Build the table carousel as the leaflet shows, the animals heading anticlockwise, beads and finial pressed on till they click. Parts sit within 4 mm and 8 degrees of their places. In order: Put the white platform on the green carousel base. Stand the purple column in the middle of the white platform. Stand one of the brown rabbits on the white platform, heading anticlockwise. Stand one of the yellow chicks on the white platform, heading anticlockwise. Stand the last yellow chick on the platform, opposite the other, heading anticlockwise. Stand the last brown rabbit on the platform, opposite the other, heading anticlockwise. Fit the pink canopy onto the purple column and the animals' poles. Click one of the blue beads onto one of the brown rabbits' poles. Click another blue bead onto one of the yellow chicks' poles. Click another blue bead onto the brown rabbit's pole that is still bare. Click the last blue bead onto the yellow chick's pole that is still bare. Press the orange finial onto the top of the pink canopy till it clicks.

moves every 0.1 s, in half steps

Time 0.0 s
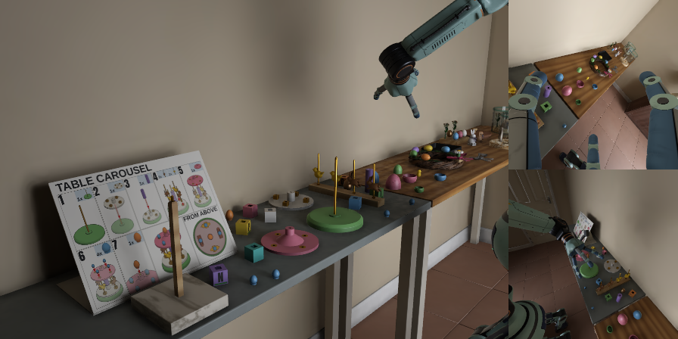C515 R616541626534544583594490466142t500418647i571541647m429541647e666468558

hold
B501502501
B503506503
B506512506
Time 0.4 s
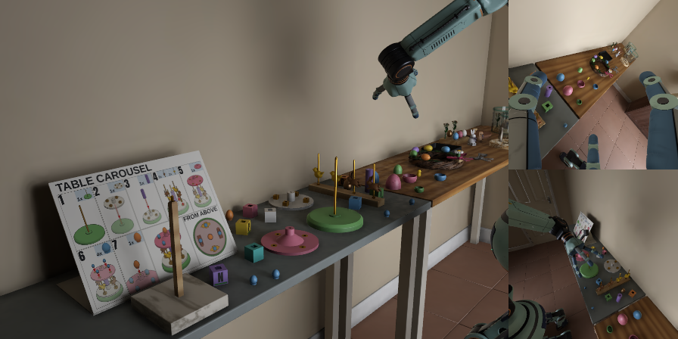C515 R614541625534544583594490467142t500418647i571541647m429541647e665468558

B509517509
B511522511
B513527514
B515531516
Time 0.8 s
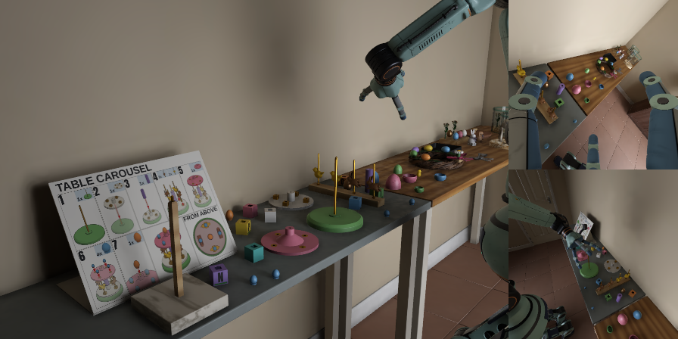C515 R601541618531544584595490471142t500418647i571541647m429541647e656468553

B517533517
B518534517
B518535518
B517535518
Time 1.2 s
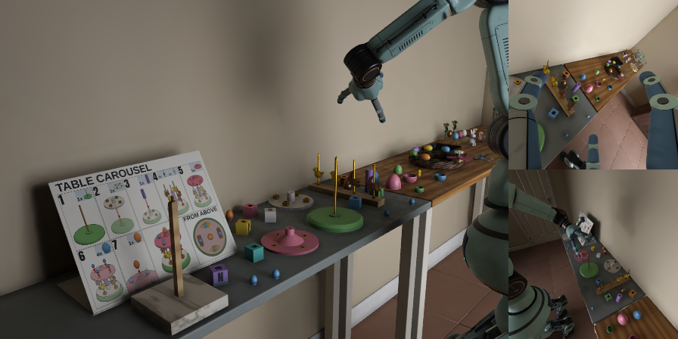C515 R581541607526544586597490476142t500418647i571541647m429541647e640468545

B516534517
B515531516
B514528515
B512523512
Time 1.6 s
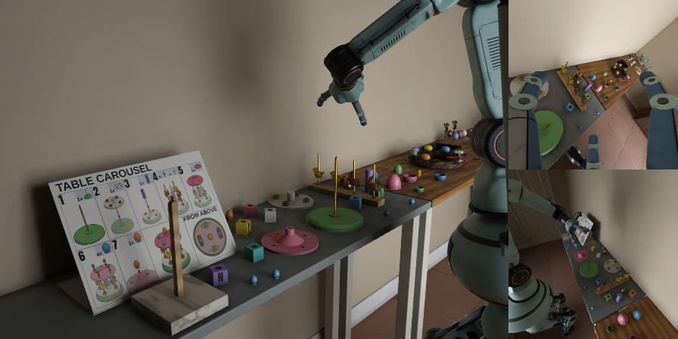C515 R567541596522544587597490480142t500418647i571541647m429541647e626468537

B509518509
B507513507
B504508504
hold
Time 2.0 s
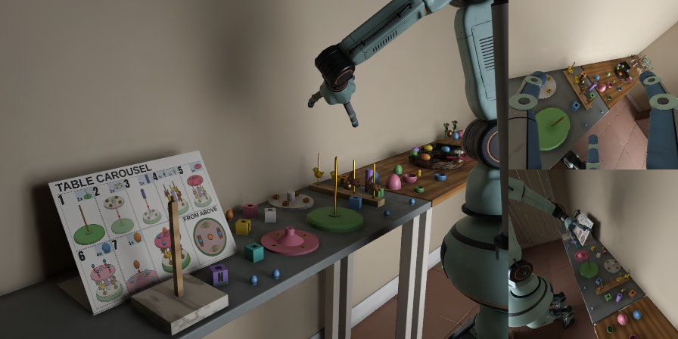C515 R559541591521544587598490482142t500418647i571541647m429541647e620468533

hold
R496514514495502510500t500503500i497498500m503498500
R486532528490506522500t500512500i490494500m510494500
R477550541483512533500i490494500m510494500
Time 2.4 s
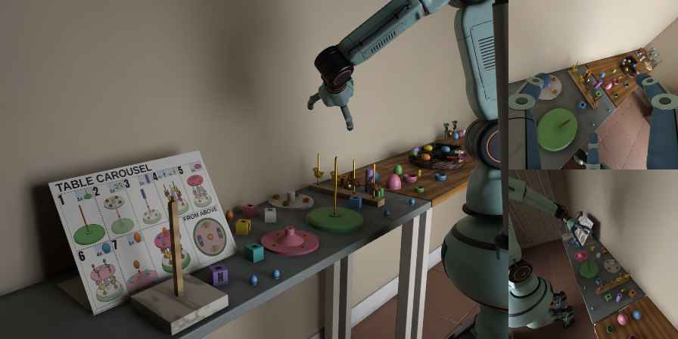C515 R558546595518551584598500479131t500426647i564537647m436536647e619468533

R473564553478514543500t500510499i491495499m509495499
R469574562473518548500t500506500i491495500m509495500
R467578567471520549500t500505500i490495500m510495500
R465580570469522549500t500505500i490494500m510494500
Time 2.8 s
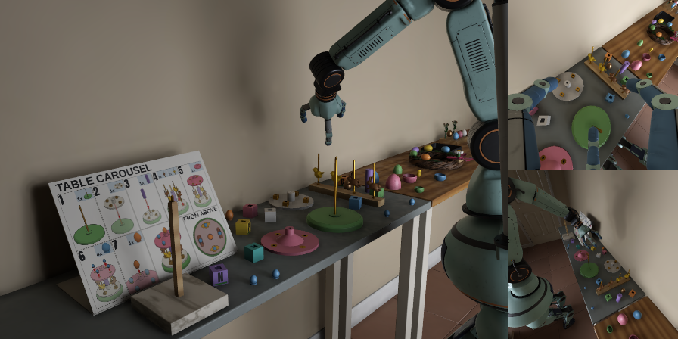C515 R551561606510569571590524464110t500434647i554531647m446531647e613470538

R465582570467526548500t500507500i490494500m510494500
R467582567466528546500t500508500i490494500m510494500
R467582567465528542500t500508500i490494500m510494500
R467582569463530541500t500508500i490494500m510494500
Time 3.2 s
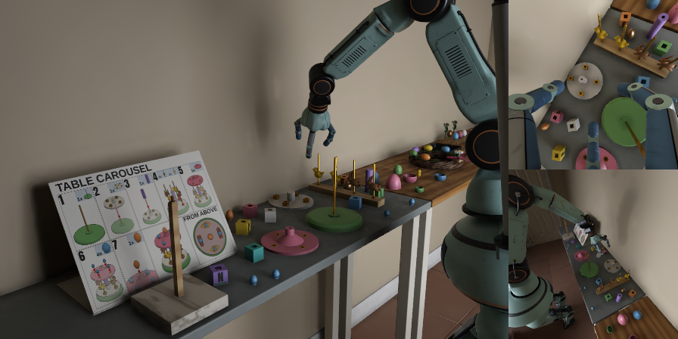C515 R543582622495588547565538435082t500445647i540523647m460523647e604476549

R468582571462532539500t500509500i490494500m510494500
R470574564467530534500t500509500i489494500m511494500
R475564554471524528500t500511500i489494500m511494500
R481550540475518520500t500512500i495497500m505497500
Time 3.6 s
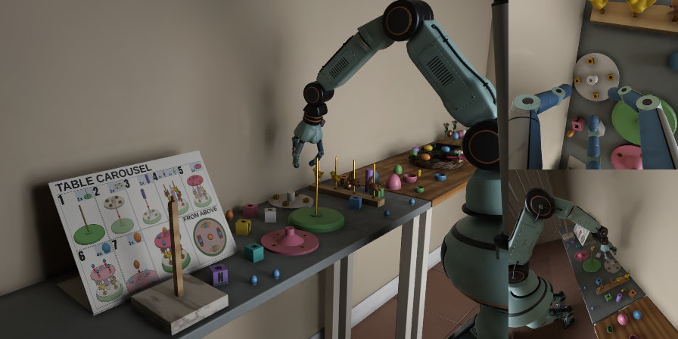C515 R536598634482595527540532414054t500458647i527516647m473516647e596486565

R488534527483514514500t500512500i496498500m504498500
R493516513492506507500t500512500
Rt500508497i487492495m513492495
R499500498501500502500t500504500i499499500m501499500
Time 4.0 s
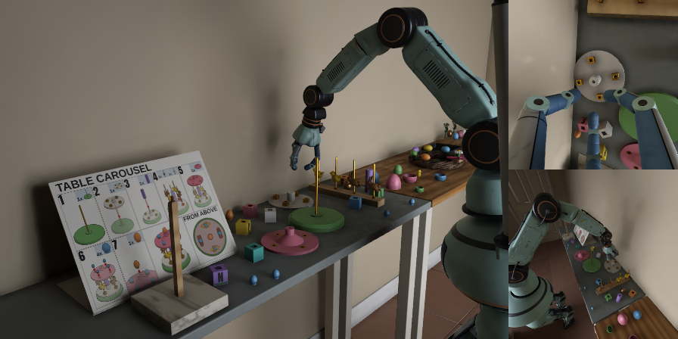C515 R535601636479595522535528411034t500471645i520511645m480511645e595491570

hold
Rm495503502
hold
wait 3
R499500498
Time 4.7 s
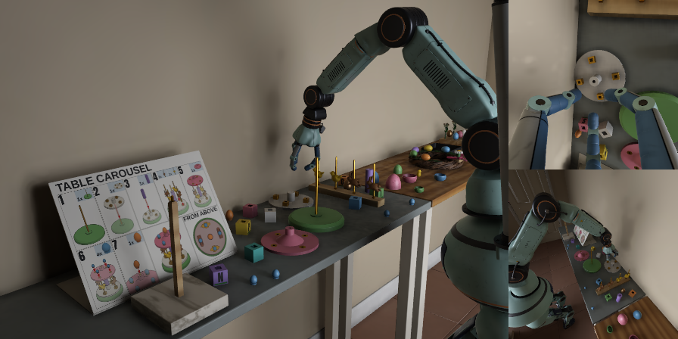C515 R535601636479595522535529411040t500471647i524514647m476514647e595491570

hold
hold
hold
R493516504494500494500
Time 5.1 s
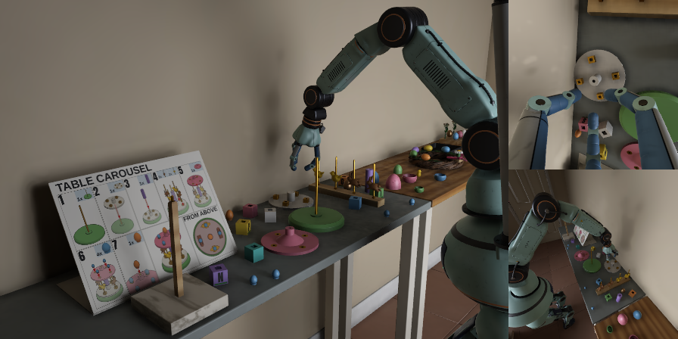C515 R535601636479595522535528411040t500471647i524514647m476514647e595490570

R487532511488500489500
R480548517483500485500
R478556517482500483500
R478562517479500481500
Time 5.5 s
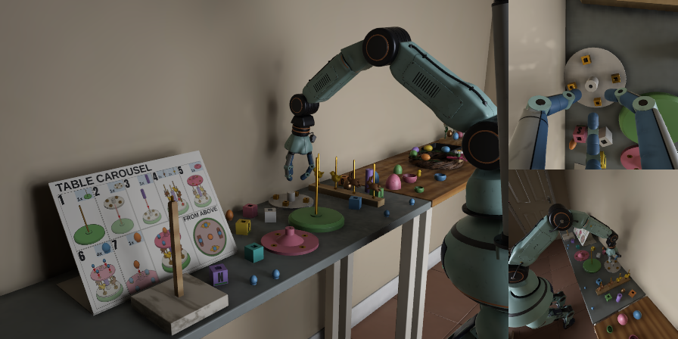C515 R531611639490599511537514408040t500471647i524514647m476514647e587503578

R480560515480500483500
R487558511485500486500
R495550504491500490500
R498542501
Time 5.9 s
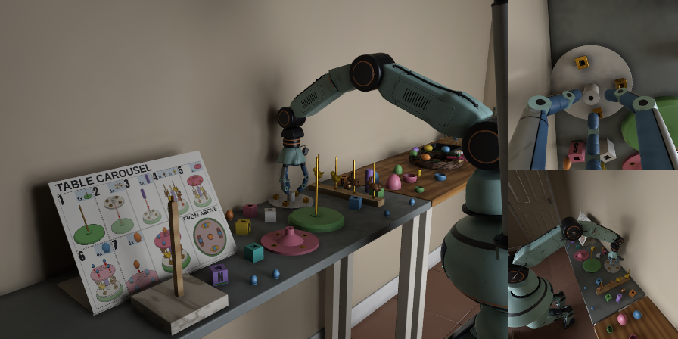C515 R529624641502600499538498407040t500471647i524514647m476514647e580520585

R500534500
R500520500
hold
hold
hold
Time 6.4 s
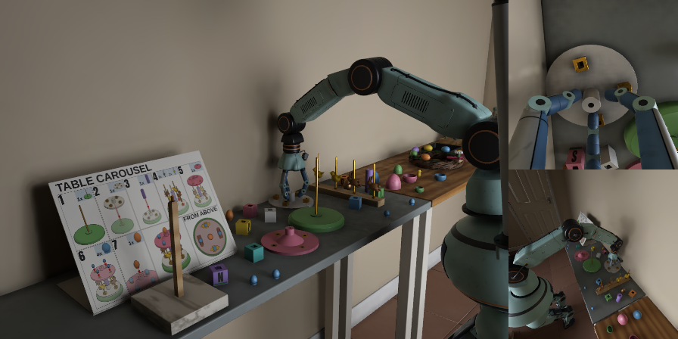C515 R529628641501600499538498407040t500471647i524514647m476514647e580523586

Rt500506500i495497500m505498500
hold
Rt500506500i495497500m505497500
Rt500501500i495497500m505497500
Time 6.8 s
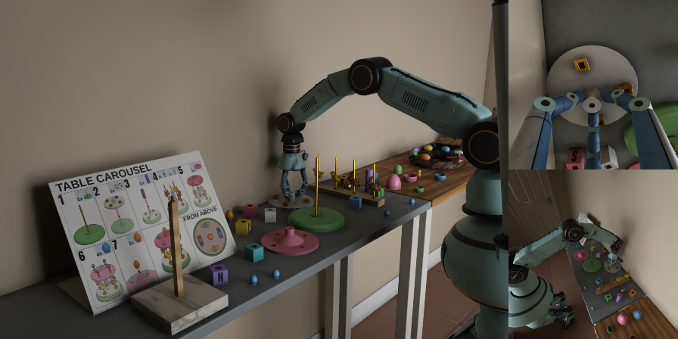C515 R529628641501600499538499407030t500477647i520511647m480512647e580523586

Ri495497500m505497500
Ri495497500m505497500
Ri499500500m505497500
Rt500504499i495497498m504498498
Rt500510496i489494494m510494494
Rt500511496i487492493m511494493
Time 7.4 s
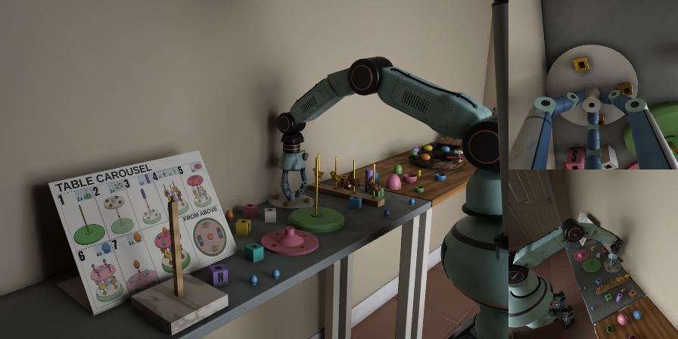C515 R529628641501600499538498407022t500478647i516509647m485508646e580523586

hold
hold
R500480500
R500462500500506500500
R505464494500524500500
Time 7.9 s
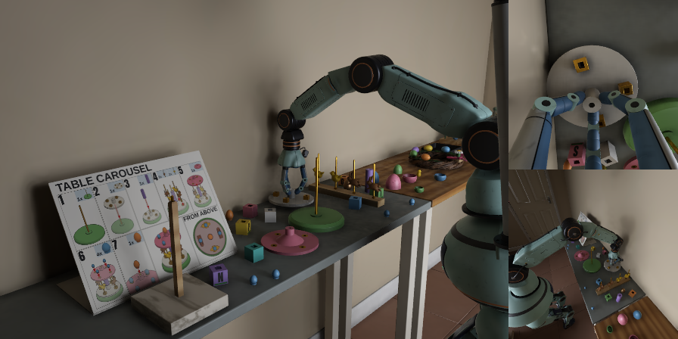C515 R529624641501600499536499407022t500478647i516509647m486508646e580521586

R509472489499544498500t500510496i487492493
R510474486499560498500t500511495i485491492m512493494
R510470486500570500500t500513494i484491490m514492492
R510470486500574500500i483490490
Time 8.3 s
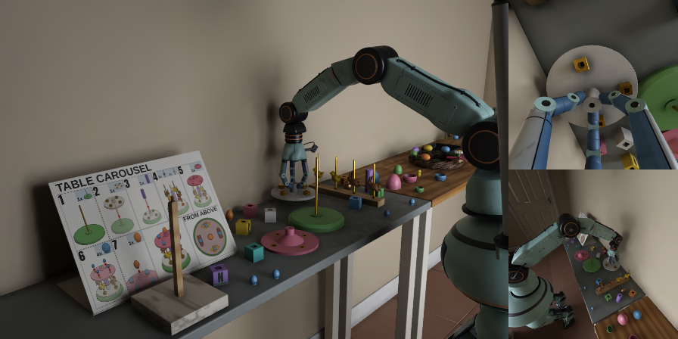C515 R530619638502600499501499400021t500478646i516509647m486508646e582514583

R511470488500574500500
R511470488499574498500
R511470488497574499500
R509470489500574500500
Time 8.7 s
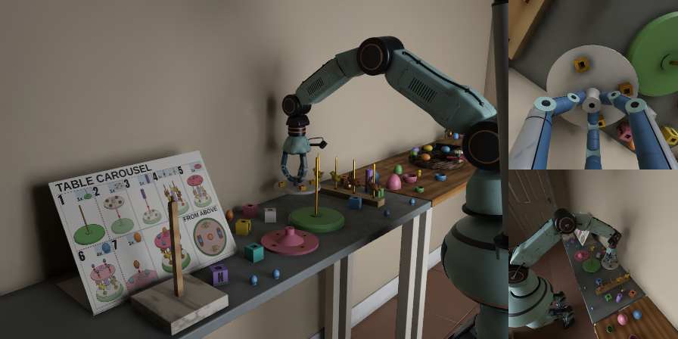C515 R533611635501600499442500419021t500479646i515509646m486508646e585508580

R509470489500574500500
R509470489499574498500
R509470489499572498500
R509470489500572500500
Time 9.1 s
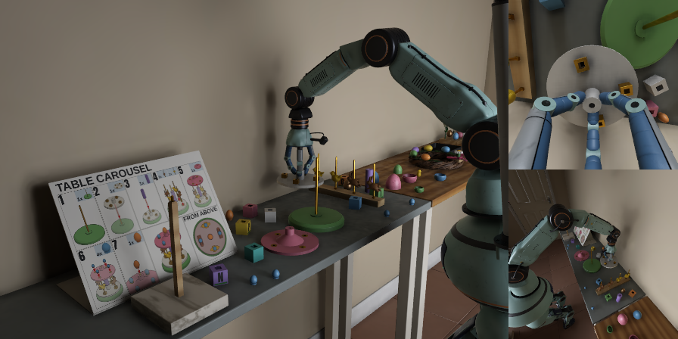C515 R535605633502600499407501463021t500479646i515509646m486508646e587503577

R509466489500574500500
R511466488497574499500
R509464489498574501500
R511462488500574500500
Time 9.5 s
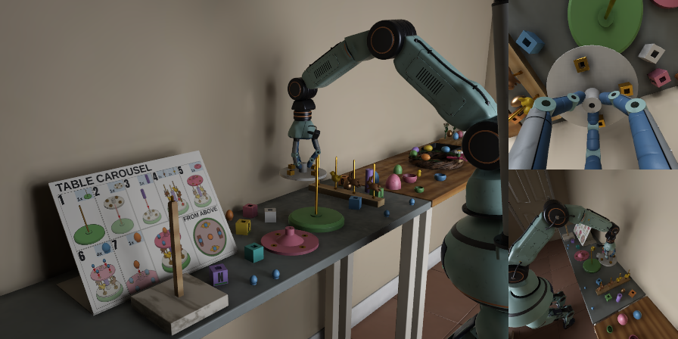C515 R537598631501600499401502511021t500479646i515509646m486508646e590497574

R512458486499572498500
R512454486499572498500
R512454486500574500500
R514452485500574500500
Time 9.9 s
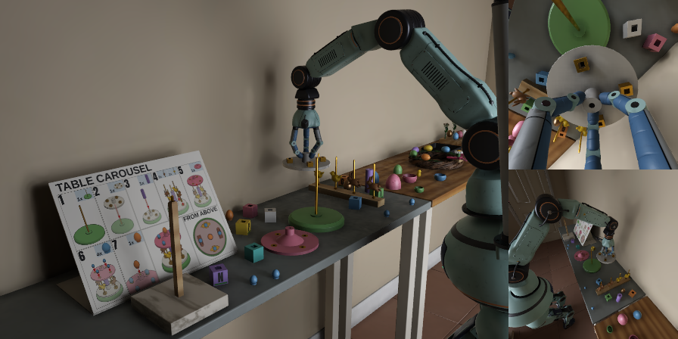C515 R540589628502600499422502562021t500479646i515509646m486508646e594491570

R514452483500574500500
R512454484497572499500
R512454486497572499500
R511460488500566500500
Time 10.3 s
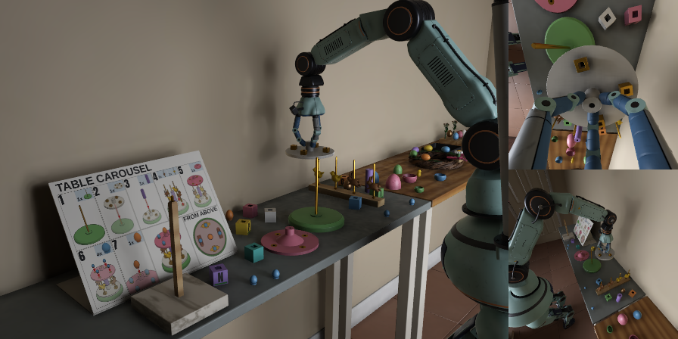C515 R543578624501600498474502597021t500479646i515509646m486508646e598486565

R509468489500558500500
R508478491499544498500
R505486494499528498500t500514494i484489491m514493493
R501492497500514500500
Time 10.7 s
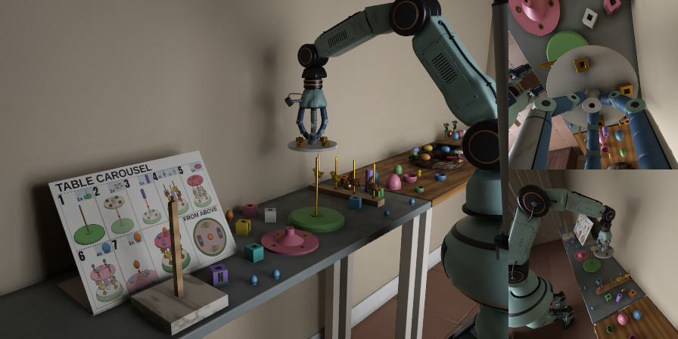C515 R544572622502600499508501600021t500479646i515509646m486508646e600483563

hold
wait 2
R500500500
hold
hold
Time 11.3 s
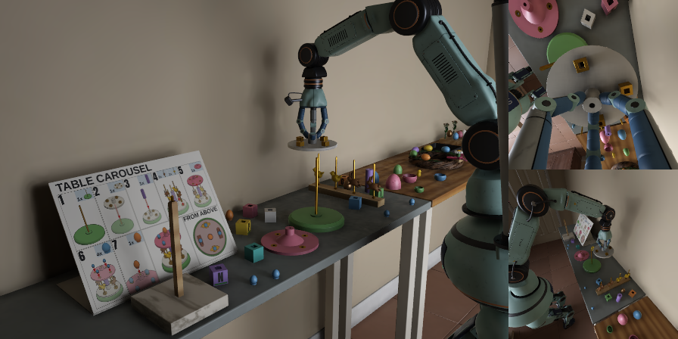C515 R544572622501600499510501599021t500479646i515509647m486509646e600483563

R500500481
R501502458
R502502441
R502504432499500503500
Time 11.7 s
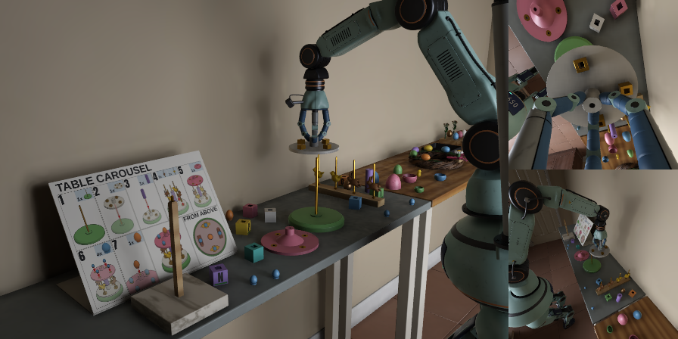C515 R545573612501600499510501600021t500479646i515509647m486509646e602480558

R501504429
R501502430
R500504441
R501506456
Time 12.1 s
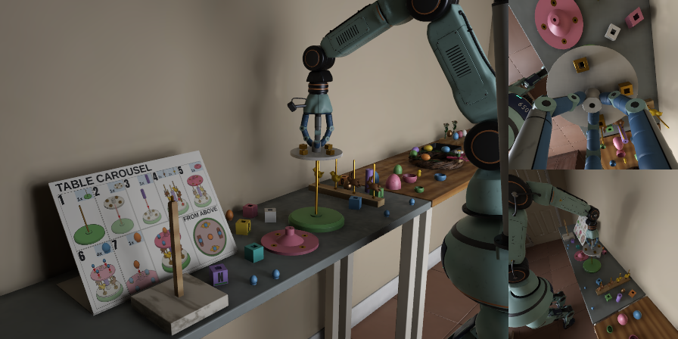C515 R545574598500600499510501600021t500479646i515509647m486509646e606475550

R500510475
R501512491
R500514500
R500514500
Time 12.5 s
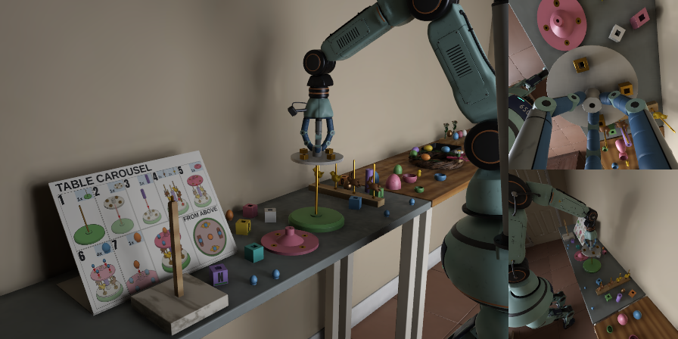C515 R545577596500600498510501600021t500479646i515509647m486509646e606475550

R500508500
hold
hold
R500520500t500513494i485489491m513494494
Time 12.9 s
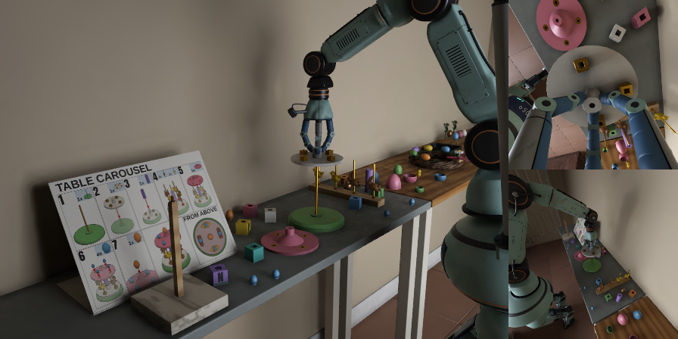C515 R545578596500600498510501600021t500479646i515509647m486509646e606475550

R500540500501500502500t500512495i486490492m511495495
R499546498504500501500t500511495i487490492m510495495
R501542497510500499500i487491493
R501534496516500499500t500510496i488491493m510495496
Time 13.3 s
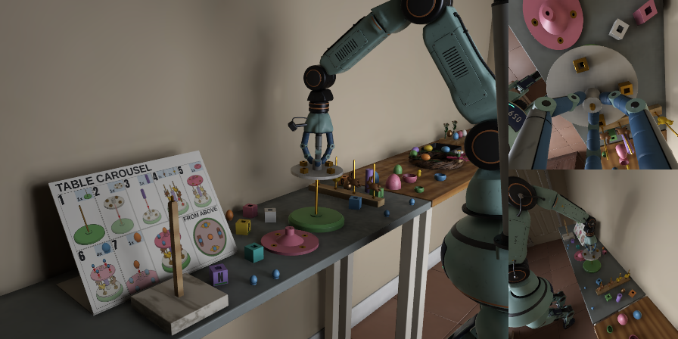C515 R545587596500600502510498599021t500479646i516510647m486509646e603477551

R501528496518500498500m509495496
R501526496518500498500t500509496i488491493
R498526494518500498500
R499526496518500498500
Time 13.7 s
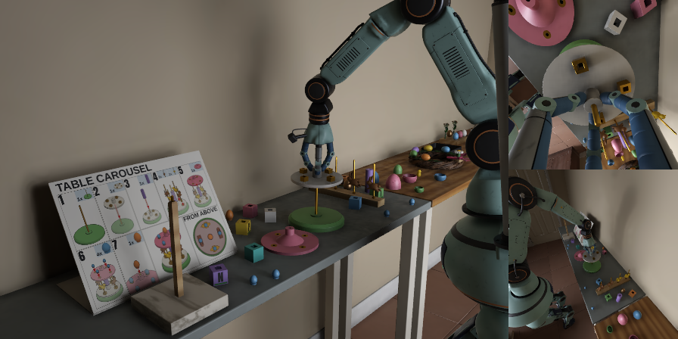C515 R545593596502599516509484598022t500480645i516510647m486510647e602477549

R501526496518500498500
R500526494518502498500
R500526494518500498500
R500526494518500497500t500506498i487490493m509493495
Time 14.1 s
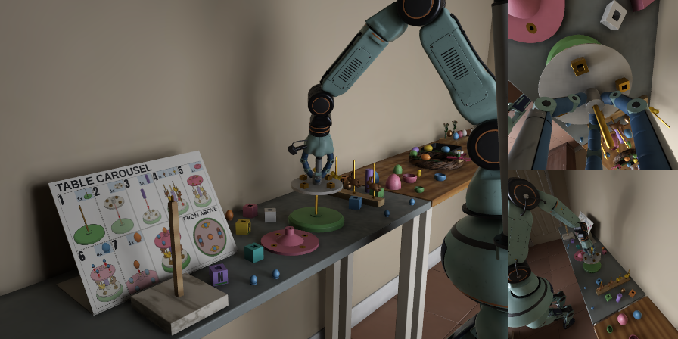C515 R545599595503595531509469595022t500481645i517512647m486511647e599478548

R500528494518500497500
R500534494518500498500
R499540496516500499500
R499552496510500499500t500505499
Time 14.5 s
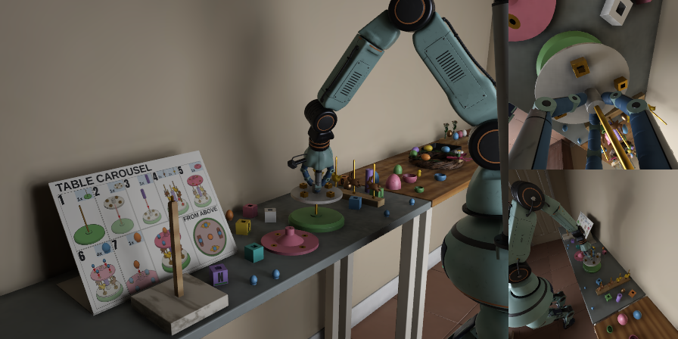C515 R545606595504591541509459591022t500482645i517512648m485511647e593481548

R499560498
R499562498t500504499i486489492
R499558498
R500546500
